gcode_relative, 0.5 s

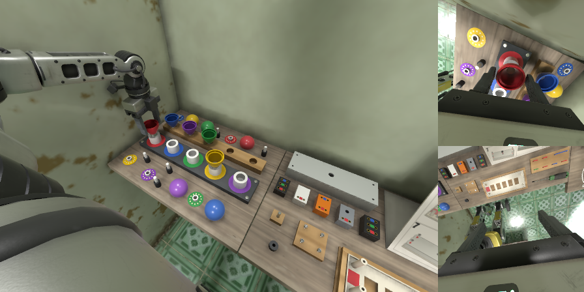R 265 -305 1211, 0 0 -100, 0 -100 0, 110. L 387 514 916, 0 0 -100, 98 18 0, 63. Base. Head 33 46. Camera 108 44 1314, 58 38 -72, 55 -84 0

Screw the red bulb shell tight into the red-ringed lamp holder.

T2 G91 G1 X-0.3 Y-0.2 Z0.5 A0.2 B0.0 C62.6 S63.1
